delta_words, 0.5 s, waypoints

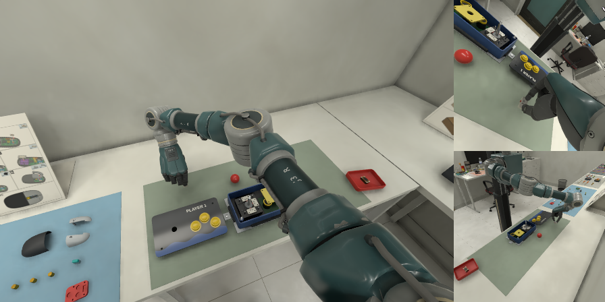R -149 550 392, 0 100 -1, 37 -1 -93, 2, tips 15 35 125, 16 60 126, 7 44 68, -10 41 61, -21 40 55. Base. Head -20 46. Camera 607, 0 72 69, 100 0 0

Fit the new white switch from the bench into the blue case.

R up 40 tipnear 1 close 2t501505499i501495498m500500500r500500500l501499501 B500500500
